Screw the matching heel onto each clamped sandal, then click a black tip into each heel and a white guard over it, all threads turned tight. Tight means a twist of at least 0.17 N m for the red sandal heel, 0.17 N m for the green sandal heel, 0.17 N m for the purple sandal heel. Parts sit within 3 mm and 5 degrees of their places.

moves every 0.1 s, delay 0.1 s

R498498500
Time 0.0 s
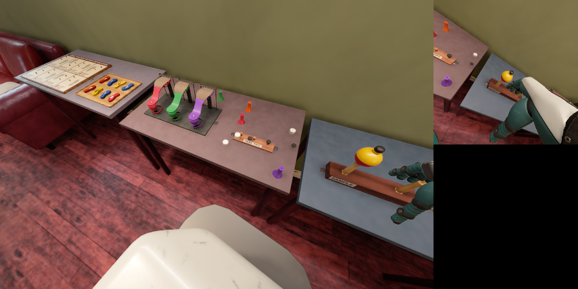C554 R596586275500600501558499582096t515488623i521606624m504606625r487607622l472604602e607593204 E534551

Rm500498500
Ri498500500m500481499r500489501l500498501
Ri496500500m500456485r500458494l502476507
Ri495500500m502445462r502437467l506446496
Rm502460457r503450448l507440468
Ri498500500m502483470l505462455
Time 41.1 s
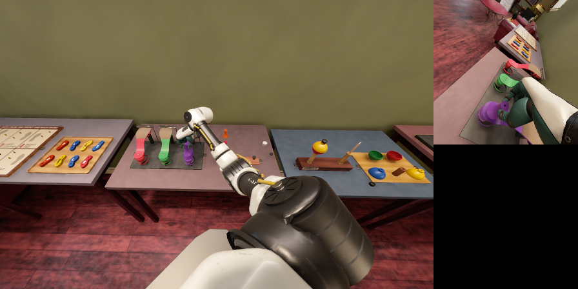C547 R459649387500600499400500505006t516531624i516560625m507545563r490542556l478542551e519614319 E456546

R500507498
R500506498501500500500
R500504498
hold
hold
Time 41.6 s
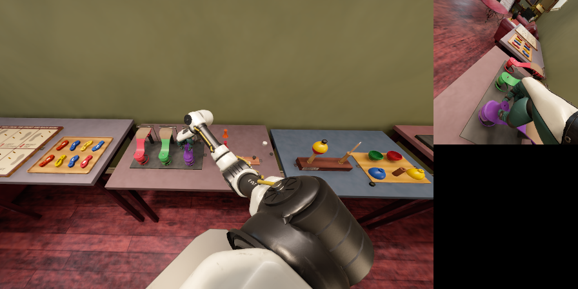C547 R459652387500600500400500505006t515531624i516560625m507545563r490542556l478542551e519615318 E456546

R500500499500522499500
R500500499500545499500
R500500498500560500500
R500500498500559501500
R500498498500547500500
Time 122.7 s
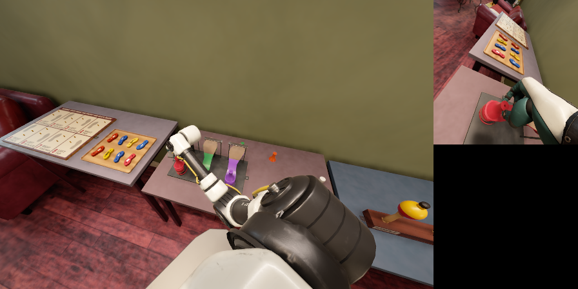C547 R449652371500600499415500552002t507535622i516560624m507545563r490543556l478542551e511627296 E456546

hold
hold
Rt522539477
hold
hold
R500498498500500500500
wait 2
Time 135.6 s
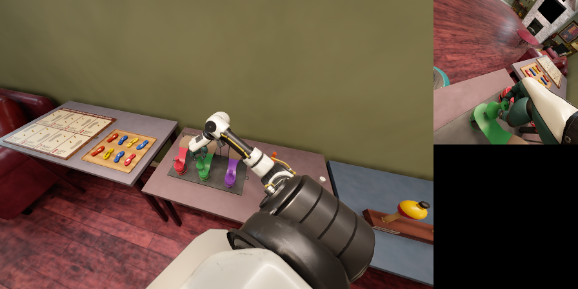C547 R480644363500600499402500479006t516532624i516560625m506545562r489543556l478542551e553614314 E456546

R509511493
R504511496
R500509498
R499508499
R500507499
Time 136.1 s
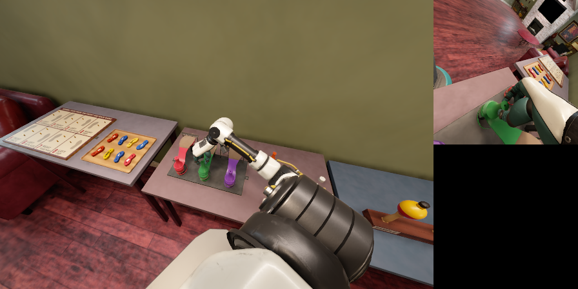C547 R482649361500600499402500479006t516532624i516560625m506545562r489543556l478542551e558613311 E456546

R500508499
hold
hold
hold
R500499500501521500500
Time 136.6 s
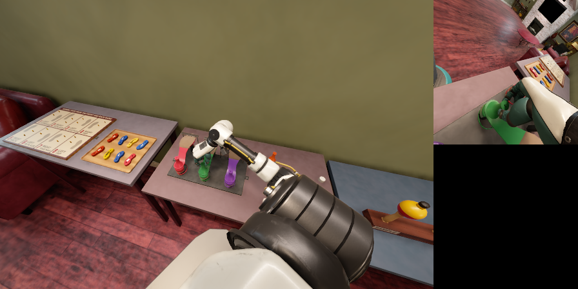C547 R483652361500600499402500479005t516532624i516560625m506545562r489543556l478542551e558614310 E456546

R500499500501542500500
R501499499501555500500
R500499499500556500500
R500498500500547500500
R499496500501534500500
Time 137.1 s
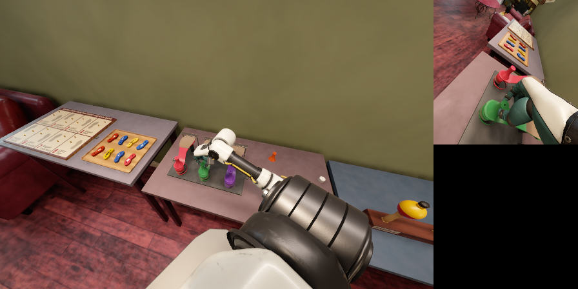C547 R483652361500600499412500547005t516533624i516561625m506545562r489543556l478542551e562619300 E456546

R499496500501520500500
hold
hold
hold
R499498500t501513496i501487496
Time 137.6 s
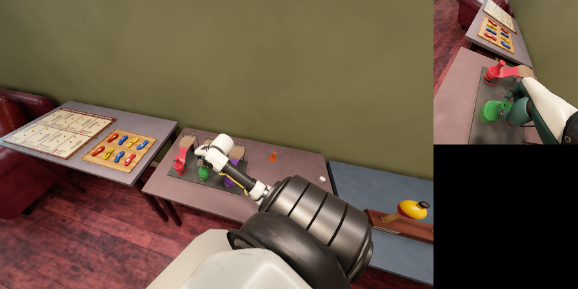C547 R483652361499600500425500567005t516532624i516560625m506545562r489543556l478542551e556626291 E456546

R499499500t500503499i500497499
Rt500498500i500502500
R500499500500500499500t500497500i500504500
Rt500494500i500506500m500500501r500499501l500500501
R500499498t499489500i499511500m500499505r500498504l500498504
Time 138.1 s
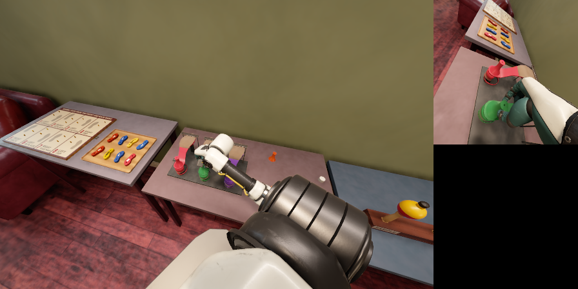C547 R483652361500600500425500567011t516528625i516565625m506545562r490543556l478542551e556626292 E456546

R505497493t499492500i499509500m500500507r500499503l500499503
R511495489m500500507r500499506l501499504
R515495493500498500500i500501500m500500506
R516497500500497500500m500499505r500500504l501498504
R516499501500496500500r500500502
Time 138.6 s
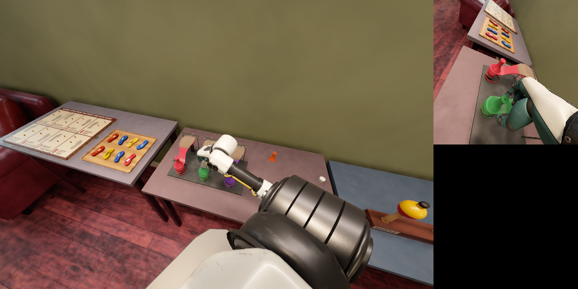C547 R488651359500600500424500565026t515520625i515579626m506544573r490541563l478540557e566620293 E456546

R514499496500496500500i500492499r500500502l501499503
R507499488500496500500i500491499
R499499483500496500500i500490499r500500501l500500501
R490499482500496500500i502490499r500499501
R483499483499495501500i502491499
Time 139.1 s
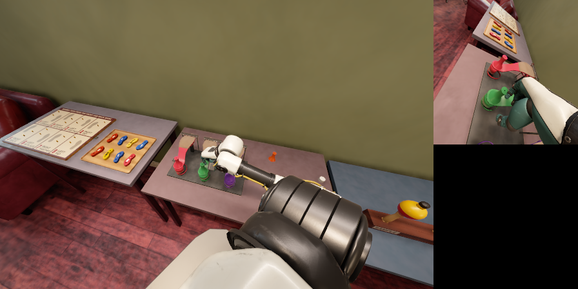C547 R491651356501600501421500561024t515520625i514574625m507543574r490541565l479539559e573614294 E456546

R481499491499495500500
R484500503500495500500i500504501
R492500514500496499500i500505501
R500500519500496500500i499506501
R508499519500496500500i499508501
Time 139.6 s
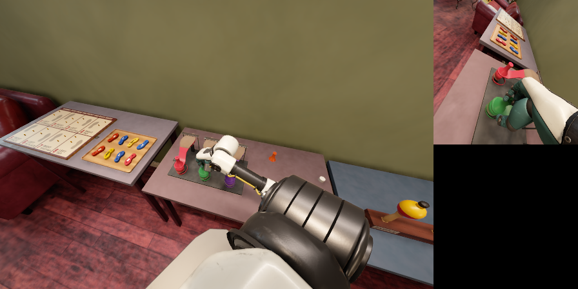C547 R486651356500600499417500555019t515520625i517566624m507543574r490540566l478539559e567620293 E456546

R514500519501496499500i498511502
R518500516502497499500i495512501
R519501512502498499500i492510500
R515501505502499499500i490505499
R509501500501499498500i488497499
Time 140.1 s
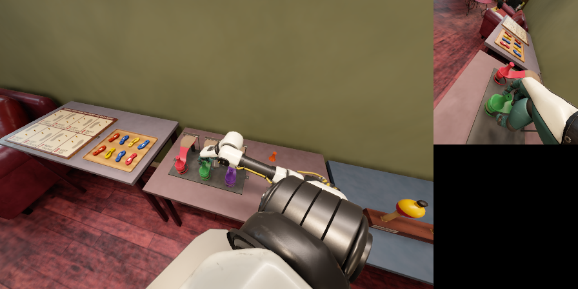C546 R490650358498600499412499547029t515520625i523585626m506543574r490540566l478539559e577610302 E456546

R501501495501500498500i488487499
R495500491501499499500i492477499
R491500492500499499500i498473499
R489499496500498499500i501471499
R493499505500497499500i502471498
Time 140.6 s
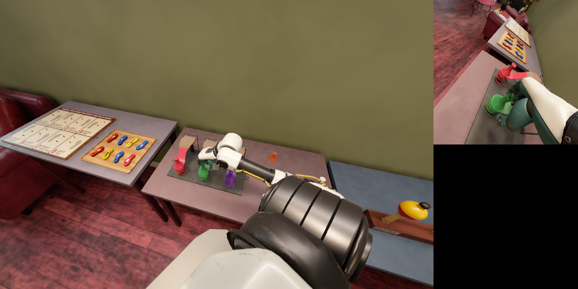C547 R487651355499600500410500543028t515520625i512584626m506543574r490540566l478539559e572614297 E456546

R498499512500496499500i502474496
R502500512i502478496
Ri502481496
R505499503
Ri502483496
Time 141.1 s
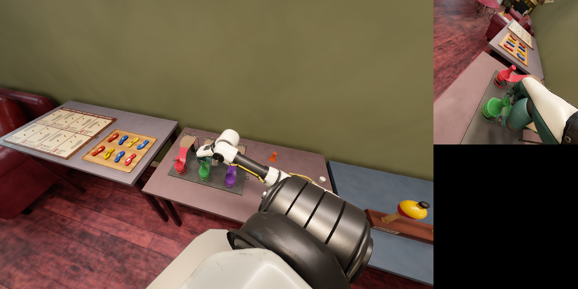C547 R486651359500600500408500540023t515520625i514573625m507543574r490540566l478539559e570614300 E456546

hold
Ri502482496
hold
hold
R508499502500499500500
R513499507500497500500
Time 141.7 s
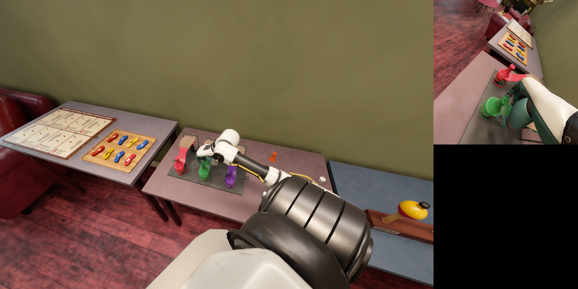C547 R486651359500600500408500540023t515520625i514573625m507543574r490540566l478539559e571613300 E456546

R518499505500496499500
R517499498500496499500
R511499488500496500500i502490497
R503498483500496500500i499506501
R495499482500496500500i499514504
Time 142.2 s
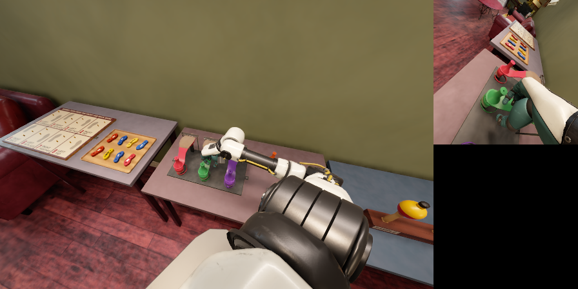C547 R492651360500600500406500535015t515520625i517557622m507543574r490540566l478539559e578603304 E456546

R489499485500496500500i499514504
R486500492500496500500i499509502
R485500500500496500500i499508501
R489499511500496500500i499507500
R493499518500496500500i499509501
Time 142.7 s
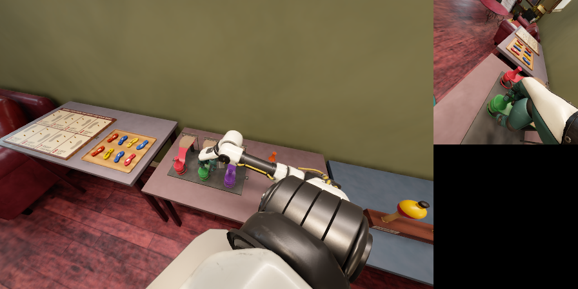C547 R488651355500600500404500529020t515520625i516568625m507543574r490540566l478539559e575609302 E456546

R500499522500497499500i498509500
R507499522501497499500i497507500
R514500517501497499500i497502500
R515500506500497500500i498496500
R512499493500497500500i499495500
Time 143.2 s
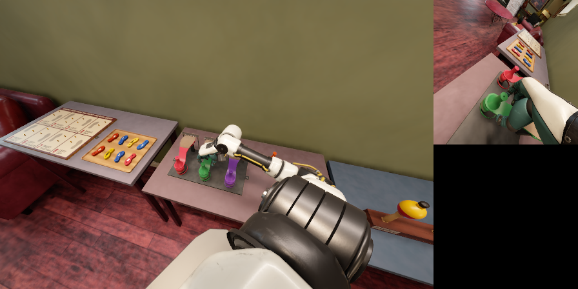C547 R490651362500600500402500522026t515520625i514580626m506543574r490540566l478539559e576604307 E456546

R506498484500496500500i500494500
R498498479500496500500i502492500
R492498475499495500500i502490499
R498498501500501500500i502497499
Ri501505500
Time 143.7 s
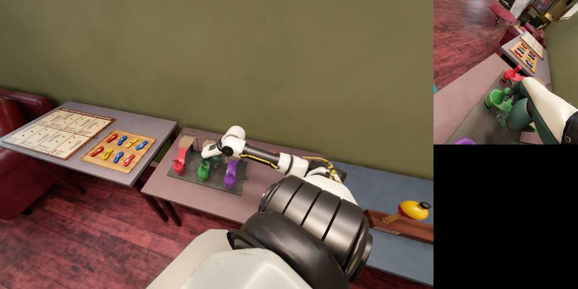C547 R491651357500600500402500517020t515520625i515566625m507543574r490540566l478539559e578601306 E456546

Ri500507501
Ri499507501
Ri499509502
R499501499500499500500i498509502
R498501495500498500500i499509501
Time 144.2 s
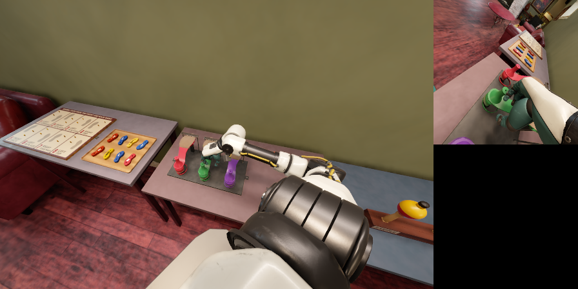C547 R493651361500600500402500520020t515520625i516568625m507543574r490540566l478539559e579600308 E456546

R495502490500497500500i499509501
R491502483499496499500i500509501
R486502480499496499500i500510501
R482502486499495499500i500514501
R482501501500496500500i500515501
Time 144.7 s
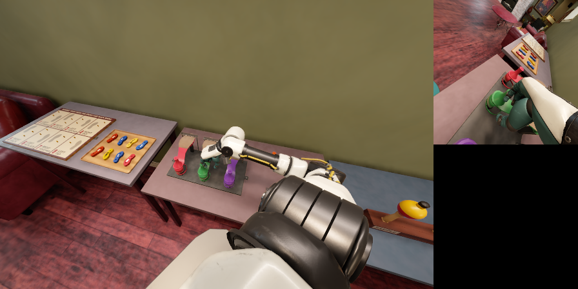C547 R490652356500600500401500515021t515520625i515569625m507543574r490540566l478539559e575605305 E456546

R486500516500496500500
R494500523500496500500i500496500
R502499523500496500500i500492500
R508498516500496500500
R512498508500496500500i500496499
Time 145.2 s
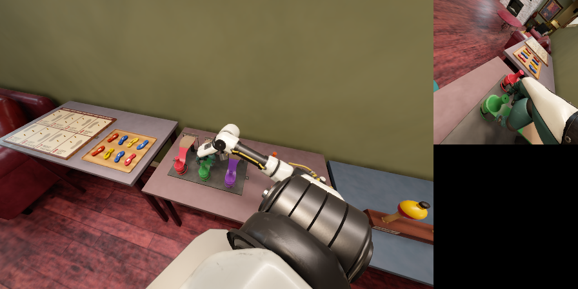C547 R487652362500600500400500508025t515520625i515577626m506543574r490540566l478539559e569610307 E456546

R513498499500496499500
R511499490500496499500
R505498483501496500500i500499500
R499499477500496500500
R492499474499496500500
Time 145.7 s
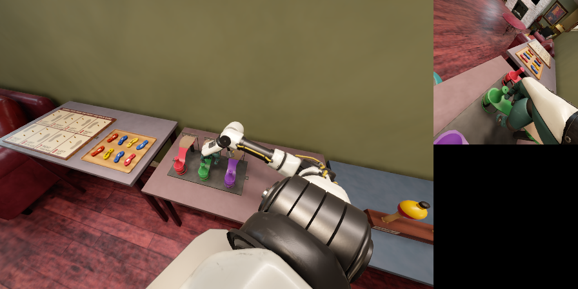C547 R492652362501600501400501502022t515520625i514571625m507543574r490540566l478539559e576601309 E456546

R486500480499495500500i501506501
R483500496500495500500i500510502
R484500513500496500500
R490499522500496500500i500501500
R497499525500496500500i498502500
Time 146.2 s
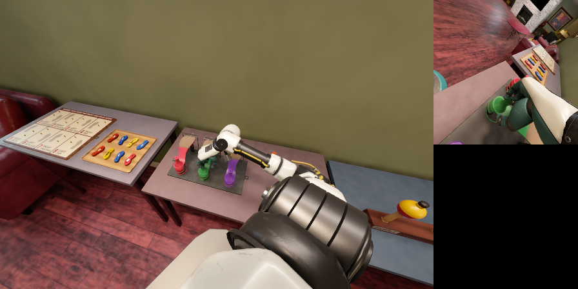C547 R488652358500600500400500495022t515520625i517572626m507543574r490540566l478539559e570609309 E456546

R505499523501497499500
R511499514500497499500
R513498503501497500500i500497499
R512498491500496500500
R508498483500496500500i500499500
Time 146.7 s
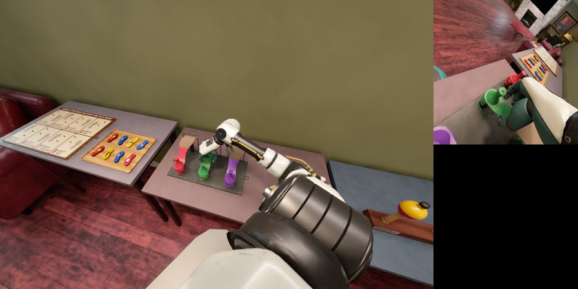C547 R491652365500600500401500489023t515520625i515574625m507543574r490540566l478539559e569606311 E456546

R503499477500496500500
R496499474499496500500
R489500479500495500500i501507501
R483500494500495500500i500510502
R482500510500496500500i500508501
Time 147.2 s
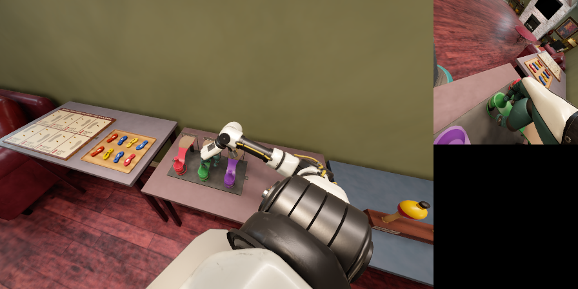C547 R490652358500600501402500483022t515520625i516571625m507543574r490540566l478539559e569607310 E456546

R483500516500497500500i500501500
R482500512i498503500
R482499508501500500500i496505500
R487500504
Ri499500500
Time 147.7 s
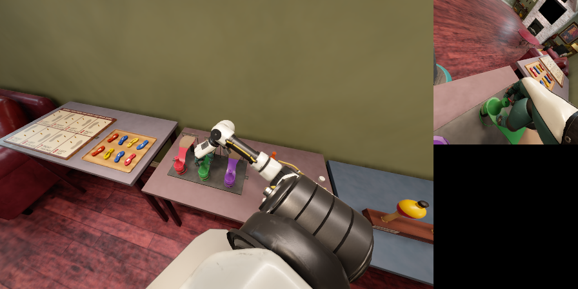C547 R483652362500600500402500478024t515520625i515574626m506543574r490540566l478539559e558614311 E456546

Ri500499500
hold
hold
hold
Ri500499500
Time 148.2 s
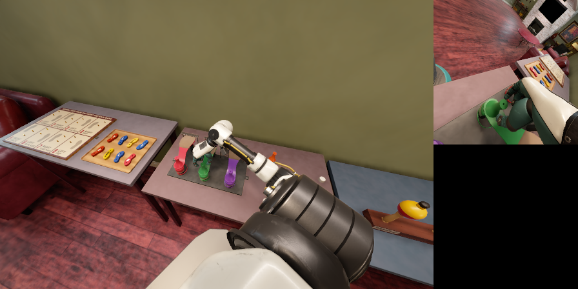C547 R482652362500600500402500479023t515520625i515574626m506543574r490540566l478539559e557615310 E456546

hold
hold
R500497497t500506500i500494500
R500496496
R500496496t500505500i500494500
Rt500505500i500494500
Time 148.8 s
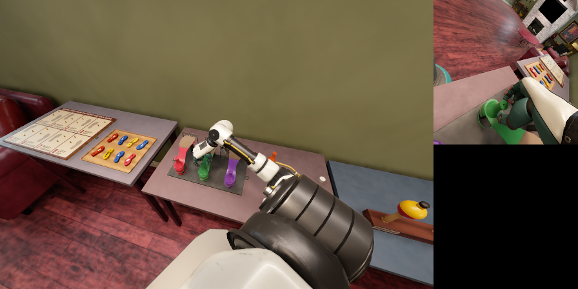C547 R483652361500600500402500479015t515526625i515568626m507543574r490540566l478539559e558614310 E456546

Rt500505500i500494500
Rt500505500i501494500
Rt500505500i501493500
Rt500505500i500498500
Rt500509497i501489496
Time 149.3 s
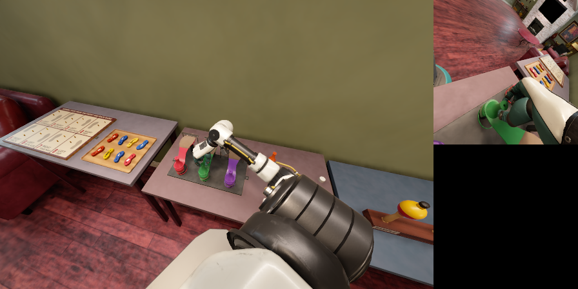C547 R483652361500600500402500479007t515531625i515562627m507543574r490540566l478539559e558614310 E456546

Rt503525490i505473488m500500497r500500498l501501498
R499499499t505539479i509460477r500500497
Rt505542477i509458474m500500497l501501497
Rt505542477i510457474m500500497r500500497
Rt505541477m500500497r500500497l501500498
Ri510457473m500500497l500500498
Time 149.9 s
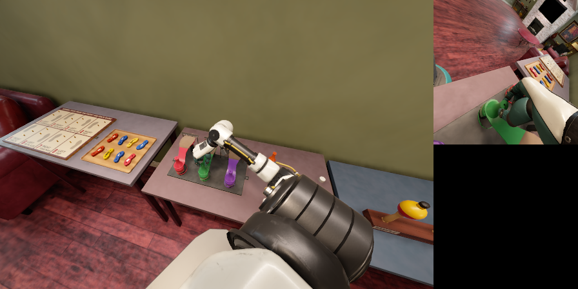C547 R483652361500600500402500479004t516534624i515561626m507544570r490540562l479540556e558614310 E456546

Rm500500497r500500497l500500498
hold
Rm500500497r500501497l500501498
hold
R499498499500511500500m500500497r500501498l500501498
R499498498500530500500
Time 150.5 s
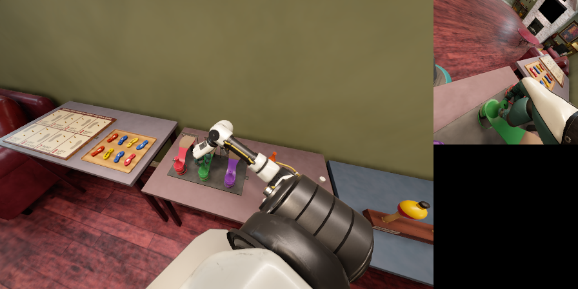C547 R483652361500600500402500482004t516534624i515561625m507544564r490541557l478541552e558614309 E456546

R499497498500536500500
R499497498501524500500m500501499r500501499l500501499
R498497500501509500500
hold
R499497501500500500500t513541477i509458474r500501499
